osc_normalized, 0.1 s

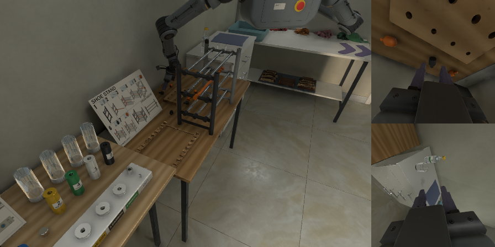R 520 -252 468, 67 55 -50, 37 34 87, 40. L 384 509 66, 11 33 -94, -95 30 0, 37. Base. Camera -1055 631 862, 77 -15 -62, -19 -98 0

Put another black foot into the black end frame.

[0.000, 0.000, 0.000, 0.000, 0.000, 0.000, 0.15, 0.007, 0.013, -0.062, 0.000, 0.001, 0.033, 0.21, 0.000, 0.000, 0.000]
